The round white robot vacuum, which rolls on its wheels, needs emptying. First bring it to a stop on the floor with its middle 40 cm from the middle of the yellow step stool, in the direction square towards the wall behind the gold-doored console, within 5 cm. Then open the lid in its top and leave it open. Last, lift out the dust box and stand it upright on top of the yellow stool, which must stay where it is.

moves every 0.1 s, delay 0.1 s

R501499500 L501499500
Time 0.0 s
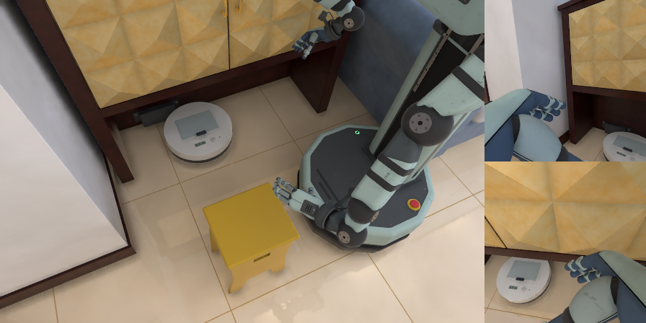C557 R556700492437568463482534592081t513490603i518589604m503590605r489590602e537619478 L541708363486558580594534492081t513510603i518411604m503411605r489410602e596632356

L500499499
L498499494497498502500
L494498485494496504500
L490497475490493506500
L488496465485490507500
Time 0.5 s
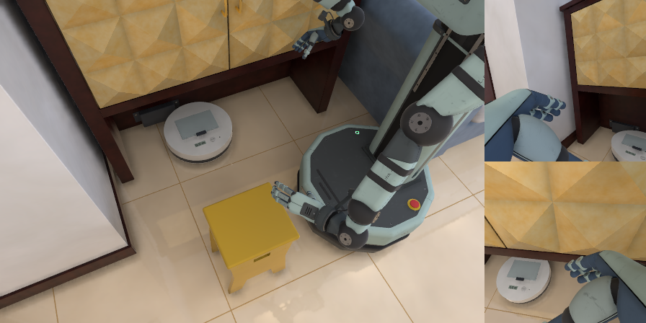C557 R556700492437568463482534592081t513490603i518589604m503590605r489590602e537619478 L539708359481562576593537493081t513510603i518411604m503411605r489410602e595631356

L488495457481488508500e486489498
L489494451477486508500e484486496
L493494446474484507500e483484495
L500494446473484504500e482482497
L509494446473483501500e481480496
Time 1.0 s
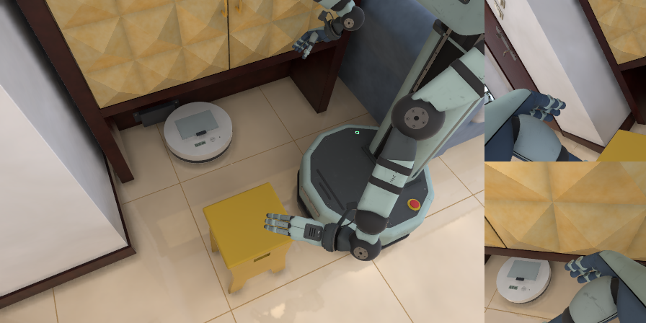C557 R556700492437568463482534592081t513490603i518589604m503590605r489590602e537619478 L533706333457581540588548499081t513510603i518411604m503411605r489410602e588625355

L520493445474482497500e481477494
L533491442477479494500e483475488
L547487438481476492500e486473481
L558483441486474491500e490471475
L562480451491473491500e492468472
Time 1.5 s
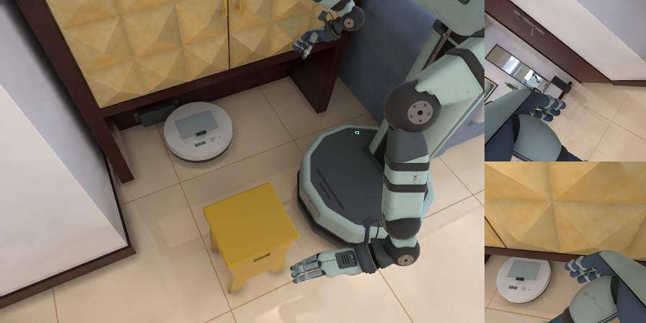C557 R556700492437568463482534592081t513490603i518589604m503590605r489590602e537619478 L549701301460591488590542514081t513510603i518411604m503411605r489410602e579613349

L557475466494474492500e493463471
L543469482497478495500e492457474
R500500500 L525462493498482498500e493452477
L511460502499486501500e495450480
L503462509501489502500e498452484
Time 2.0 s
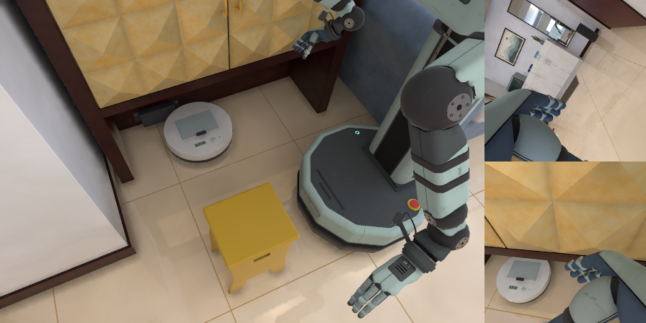C557 R556700492437568463482534592081t513490603i518589604m503590605r489590602e537619478 L571686288477592468581536546081t513510603i518411604m503411605r489410602e575593336

L500465514502491502500
L497468516503493502500
L496472518503496503500
L496476518503497503500
L497480516503498502500e506475494
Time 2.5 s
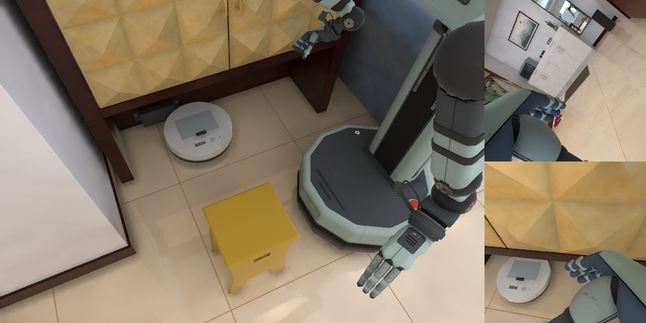C557 R556700492437568463482534592081t513490603i518589604m503590605r489590602e537619478 L570670296477592469573537558081t513510603i518411604m503411605r489410602e575570330

L497485513e507480493
L499490509502499501500
L499495505
hold
L500499500
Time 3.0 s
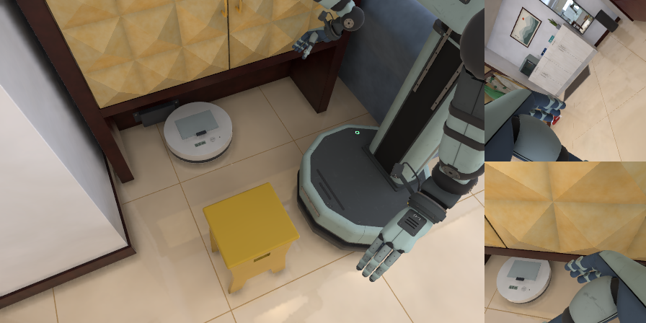C557 R556700492437568463482534592081t513490603i518589604m503590605r489590602e537619478 L569664301477593471571537561081t513510603i518411604m503411605r489410602e578561327

hold
hold
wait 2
L502499500
hold
hold
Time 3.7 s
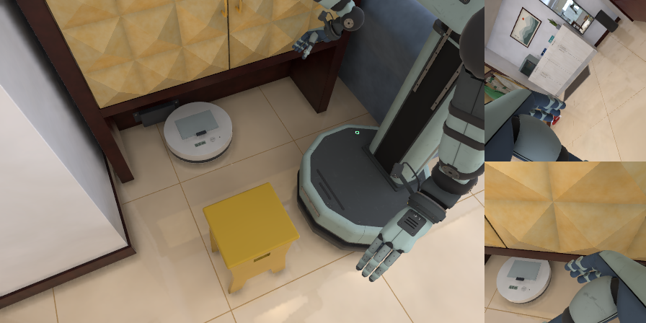C557 R556700492437568463482534592081t513490603i518589604m503590605r489590602e537619478 L569664301477593471571537560081t513510603i518411604m503411605r489410602e578561327

hold
hold
R497501495500496499500
R490504485501489498500
R481507473503481497500
R473508463505473495500
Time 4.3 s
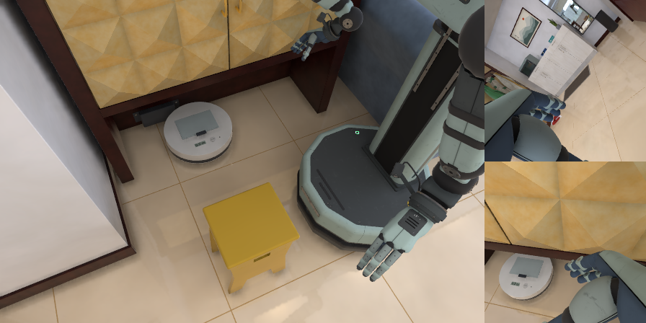C557 R554701489441569459476534591081t513490603i518589604m503590605r489590602e536618476 L569664301477593471571537560081t513510603i518411604m503411605r489410602e578561328

R465508456508465495500
R459505452512458496500
R453501452516453497500
R448494456521451499500e482455463
R443487463526450503500e485450465
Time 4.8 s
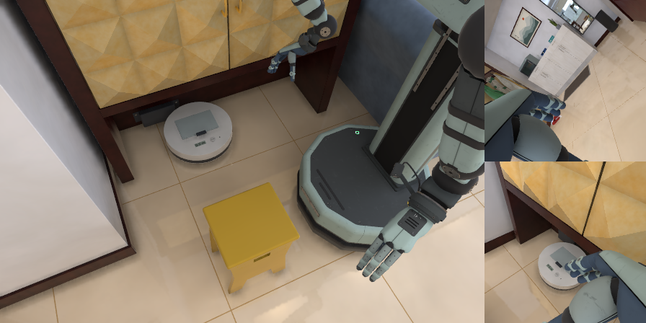C557 R536705466480581445426524563081t513490603i518589604m503590605r489590602e528605461 L569664301477593471571537560081t513510603i518411604m503411605r489410602e578561328

R438478473530452505500e490446466
R435470482533456507500e496446467
R434461491534461509500e501447469
R437455497533467509500e504451475
R443452501531474509500e508456478
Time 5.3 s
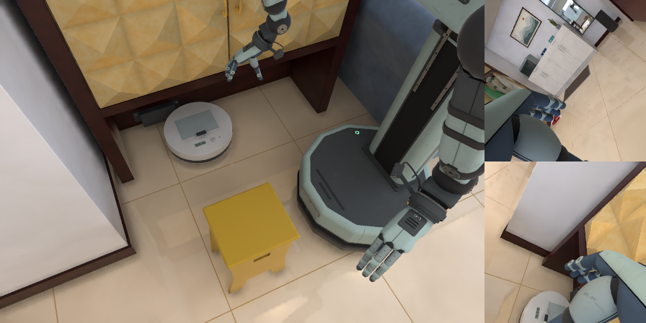C557 R504694454501600491400501493081t513490603i518589604m503590605r489590602e524579444 L569664301477593471571537560081t513510603i518411604m503411605r489410602e577561328

R451453504527481508500e509462483
R462460505522487506500e509472486
R475471504515492504500e507483490
R488484502508495503500e504493494
R496494501e501498499
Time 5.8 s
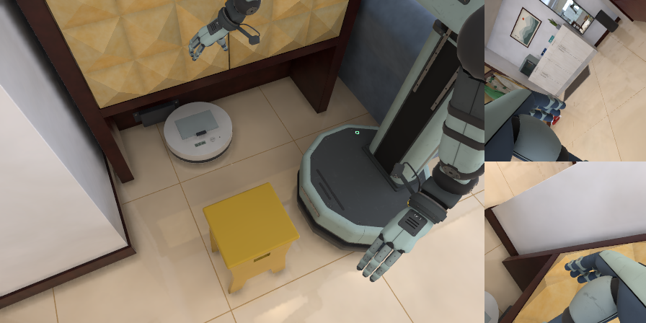C557 R480673457487594532408500461081t513490603i518589604m503590605r489590602e528561435 L569664301477593471571537560081t513510603i518411604m503411605r489410602e577561328

hold
R501500501
hold
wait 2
R502499501
hold
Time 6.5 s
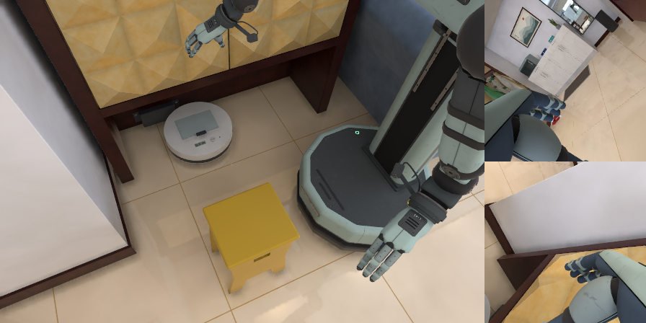C557 R479671457485593534409500459081t513490603i518589604m503590605r489590602e528560435 L569664301477593471571537560081t513510603i518411604m503411605r489410602e577561328

hold
hold
R501500500 L501500500
R501502500 L501502500
R501505500e500507500 L501505501e500506500
R501509501e500511500 L501508501e500510500
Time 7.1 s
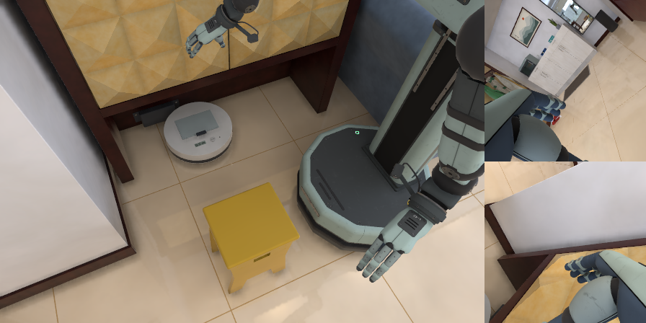C557 R479672457485593534409500459081t513490603i518589604m503590605r489590602e528560435 L569664300477593471571537560081t513510603i518411604m503411605r489410602e577562328

R501512501e500514500 L501512501e500513500
R500515501e500516500 L501514500e500515499
R501518500e500520500 L501518500e501519499
R501521500e500523500 L500521500e501522498
R501524500e499525500 L500524500e502525497
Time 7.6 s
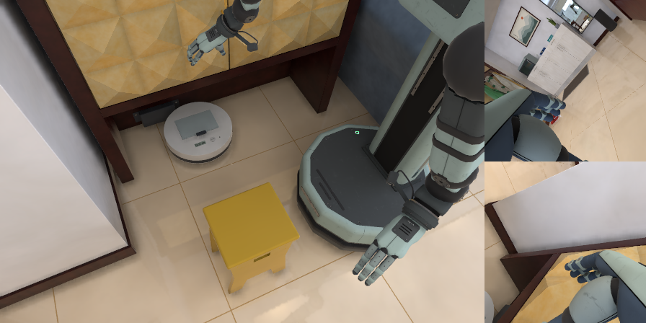C557 R480680457485593534409500459081t513490603i518589604m503590605r489590602e528568435 L569673301477593471571537560081t513510603i518411604m503411605r489410602e577569328

R500525501e499526501 L501524500e502525497
R500524501e499526501 L501524501e501525497
R501520500e500522500 L501521501e501522499
R501520500e500521500 L501520501e501521499
R501522500e500524500 L501522500e501523499
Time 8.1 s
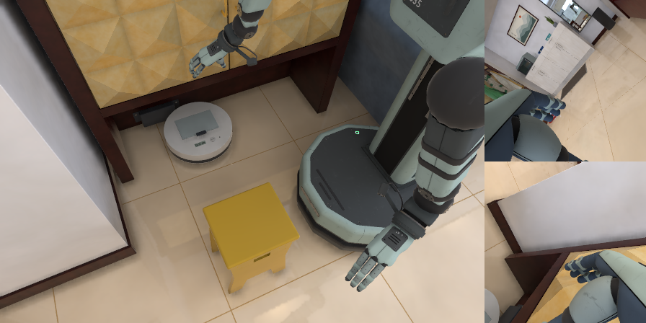C557 R480692457485593534409500459081t513490603i518589604m503590605r489590602e528580435 L569685301476593471571537560081t513510603i518411604m503411605r489410602e578581327

R500522500e500524500 L501522500e500523500
R500522500e500523500 L501522500e500523500
R501522501e500523500 L501522500e500523499
R501521501e500522500 L500521500e501522499
R501521500e500523500 L500521501e501522499
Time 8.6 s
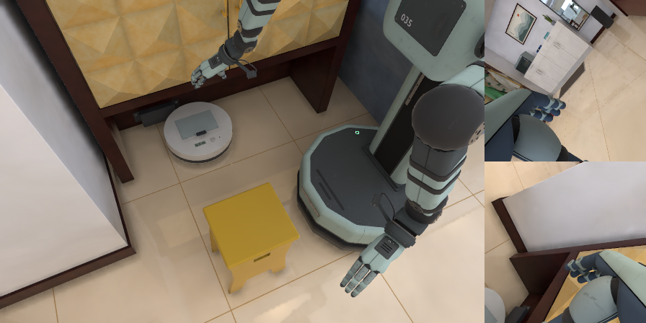C557 R480704457485593534409500459081t513490603i518589604m503590605r489590602e528592435 L569697300477593471571537560081t513510603i518411604m503411605r489410602e578593327

R500522500e500524500 L501522501e501523499
R500523501e500525500 L501523501e501524499
R500522501e500524500 L501522500e500523500
R501522500e500524500 L501522500e500523500
R501523500e500524500 L501523500e501524499
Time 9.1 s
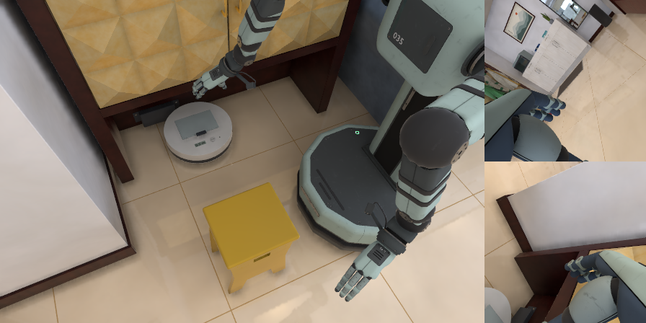C557 R479716457485593534409500459081t513490603i518589604m503590605r489590602e528604435 L569709301477593471571537561081t513510603i518411604m503411605r489410602e578605327

R501523500e500524500 L501523500e501524499
R501523500e500524500 L500522500e500523500
R500523501e500525500 L500523501e500524499
R500522501e500524500 L500522501e501523499
R500522500e500524500 L501522500e501523499
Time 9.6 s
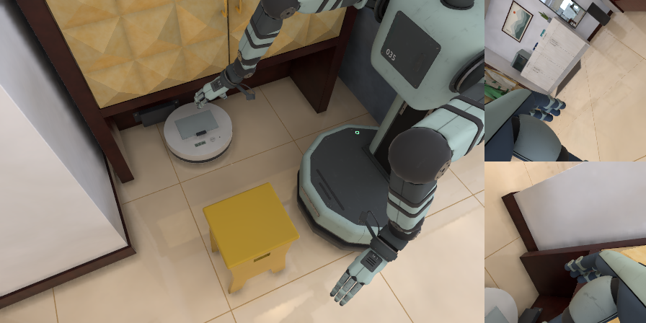C557 R479728457485593534409500459081t513490603i518589604m503590605r489590602e528616435 L569721301476593471571537560081t513510603i518411604m503411605r489410602e578617327

R501523500e500524500 L501522500e500524499
R501520500e500521500 L501520500e500521500
R501520501e500521500 L500520501e500521499
R501518501e500519500 L501518500e501519499
R500519500e500521500 L501519500e501520499
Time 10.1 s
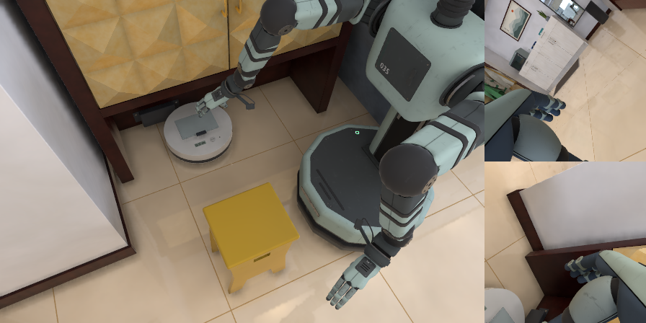C557 R480740457485593534409500459081t513490603i518589604m503590605r489590602e528627435 L569732301476593471571537560081t513510603i518411604m503411605r489410602e578628327

R500520500e500522500 L501520500e500521500
R501521500e500523500 L500521501e500522500
R501522501e500523500 L500522500e501523499
R501523500e500524500 L501523500e501524499
R500523500e500525500 L501523500e500524499
